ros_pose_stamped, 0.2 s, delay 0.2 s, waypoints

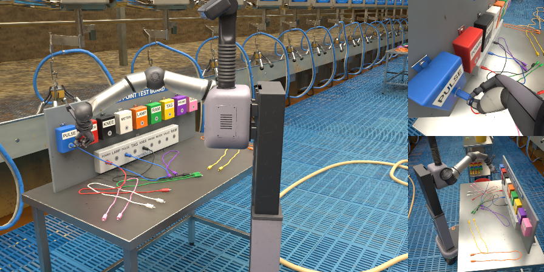R 653 -68 1006, 67 -2 -74, -47 -79 -40, 0, tips 12 34 104, 14 49 106, 6 38 53, -9 36 47. Base. Camera -13 1433 1530, 9 -95 -30, -100 -10 0
pose: {position: {x: 0.6528, y: -0.0677, z: 1.0059}, orientation: {x: -0.880, y: 0.307, z: -0.345, w: 0.108}}
gripper: {position: 0.0000}
thumb: {thumb_x: 0.0123, thumb_y: 0.0343, thumb_z: 0.1037}
index: {index_x: 0.0142, index_y: 0.0487, index_z: 0.1058}
middle: {middle_x: 0.0058, middle_y: 0.0376, middle_z: 0.0529}
ring: {ring_x: -0.0085, ring_y: 0.0361, ring_z: 0.0469}
base: {forward: 0.0000, left: 0.0000, turn_left: 0.000}

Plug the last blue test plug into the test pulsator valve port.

pose: {position: {x: 0.6508, y: -0.0693, z: 1.0028}, orientation: {x: -0.879, y: 0.304, z: -0.350, w: 0.110}}
gripper: {position: 0.0010}
thumb: {thumb_x: 0.0145, thumb_y: 0.0522, thumb_z: 0.0958}
index: {index_x: 0.0170, index_y: 0.0276, index_z: 0.0959}
middle: {middle_x: 0.0057, middle_y: 0.0376, middle_z: 0.0527}
ring: {ring_x: -0.0085, ring_y: 0.0362, ring_z: 0.0475}
base: {forward: 0.0001, left: 0.0006, turn_left: 0.000}
